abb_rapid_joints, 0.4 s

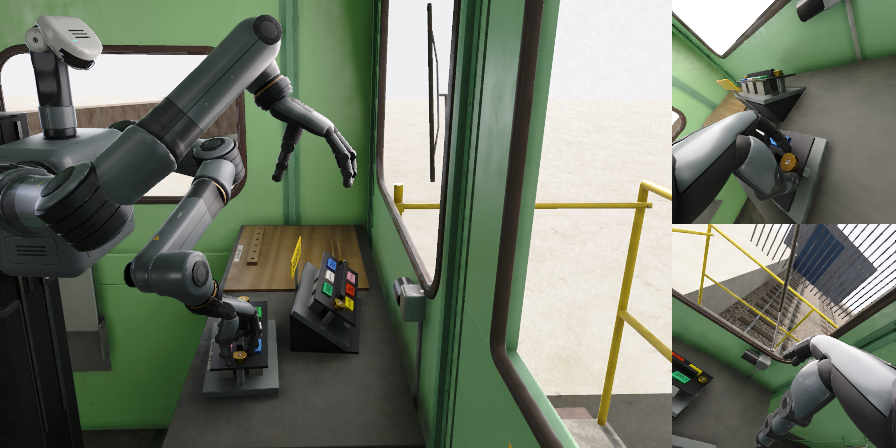R joints 80 65 -35 95 -108 99 -139, 562 -153 413, 0 0 -100, 100 0 0, 96, tips 17 -13 122, 29 106 123, 6 107 125, -18 107 121. L joints 99 -5 -92 79 86 -106 164, 427 -177 82, 0 1 -100, -47 -88 -1, 17, tips 17 -23 123, 26 -69 125, 6 -43 72, -13 -40 64. Torso joints 670. Base. Camera 655 -1095 639, -5 95 -31, 100 6 1
T_ROB_R: MoveAbsJ [80.5,64.9,-35.0,94.7,-107.6,99.4,-139.2], vmax, fine, tool0;
T_ROB_R: g_MoveTo 96.0;
T_ROB_R: Set_thumb [16.8,-12.7,121.9];
T_ROB_R: Set_index [29.1,106.0,123.5];
T_ROB_R: Set_middle [5.6,107.0,124.6];
T_ROB_R: Set_ring [-18.0,106.8,121.1];
T_ROB_L: MoveAbsJ [98.7,-5.4,-91.7,79.1,85.7,-106.2,164.5], vmax, fine, tool0;
T_ROB_L: g_MoveTo 17.1;
T_ROB_L: Set_thumb [17.0,-22.6,123.3];
T_ROB_L: Set_index [25.5,-69.0,124.6];
T_ROB_L: Set_middle [5.6,-43.5,72.3];
T_ROB_L: Set_ring [-13.1,-40.0,64.4];
Set_torso [670.3];
Set_base [0.0,0.0,0.0];

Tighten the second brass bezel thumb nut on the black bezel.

T_ROB_L: MoveAbsJ [99.1,-5.2,-92.0,79.6,85.8,-105.4,164.1], vmax, fine, tool0;
T_ROB_L: g_MoveTo 11.5;
T_ROB_L: Set_thumb [17.0,-26.7,123.3];
T_ROB_L: Set_index [25.5,-65.0,124.6];
T_ROB_L: Set_middle [5.6,-43.4,75.1];
T_ROB_L: Set_ring [-13.2,-40.2,66.3];
